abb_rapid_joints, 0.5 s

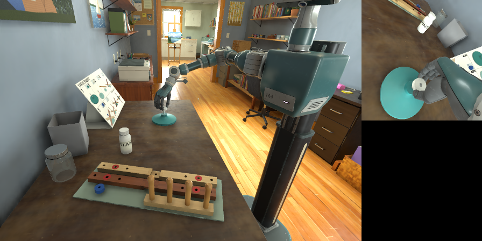R joints 93 104 -112 90 123 -46 -63, 374 -537 874, 3 -3 -100, 87 50 1, 30, tips 16 24 126, 21 69 126, 3 69 127, -12 82 122, -28 84 110. Torso joints 688. Base. Camera 712 452 1318, -37 -81 -46, -91 40 3
MoveAbsJ [93.5,104.0,-112.4,89.8,122.7,-45.8,-63.0], vmax, fine, tool0;
g_MoveTo 29.8;
Set_thumb [15.9,24.0,125.6];
Set_index [20.8,68.8,126.3];
Set_middle [3.3,68.9,127.2];
Set_ring [-12.5,82.2,121.8];
Set_little [-27.7,84.3,109.5];
Set_torso [687.6];
Set_base [0.0,0.0,0.0];

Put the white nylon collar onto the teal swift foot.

MoveAbsJ [93.4,103.6,-113.7,89.3,123.7,-44.8,-64.1], vmax, fine, tool0;
g_MoveTo 15.4;
Set_thumb [16.3,44.5,120.7];
Set_index [20.4,59.5,124.3];
Set_middle [3.9,60.7,124.4];
Set_ring [-12.5,81.7,121.8];
Set_little [-27.6,84.3,109.5];
Set_base [0.0,0.1,0.0];
